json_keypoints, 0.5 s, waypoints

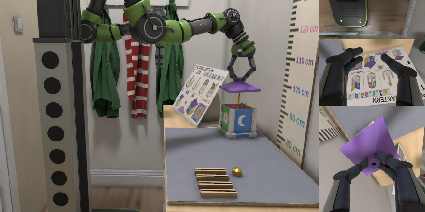R 605 17 256, 2 13 -99, -94 33 3, 16, tips 0 -15 144, 12 19 146, -12 18 146. L 273 305 280, 1 0 -100, 9 100 0, 41, tips 0 30 145, 12 -28 147, -12 -28 146. Base. Camera 277 -1116 395, 0 97 -23, 100 1 1
{"right": {"points": [602.6, 0.7, 374.8, 621.6, 10.7, 255.4, 587.8, 22.6, 256.4], "thumb": [0.0, -14.5, 144.0], "index": [11.5, 19.0, 146.3], "middle": [-11.5, 17.8, 146.2]}, "left": {"points": [272.2, 304.7, 399.5, 275.8, 335.1, 279.5, 270.2, 274.4, 279.5], "thumb": [0.0, 29.7, 145.2], "index": [11.5, -28.4, 146.6], "middle": [-11.5, -28.1, 146.5]}, "base": [0.0, 0.0, 0.000]}

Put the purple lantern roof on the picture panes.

{"right": {"points": [612.2, 3.9, 350.5, 619.4, 15.2, 230.8, 599.1, 21.6, 232.1], "thumb": [0.0, 7.9, 132.4], "index": [11.5, -3.0, 137.3], "middle": [-11.5, -1.2, 138.2]}, "left": {"points": [271.8, 304.5, 399.6, 275.5, 334.9, 279.6, 269.8, 274.4, 279.5], "thumb": [0.0, 29.0, 145.4], "index": [11.5, -28.9, 146.6], "middle": [-11.5, -28.2, 146.5]}, "base": [0.0, -0.1, 0.000]}
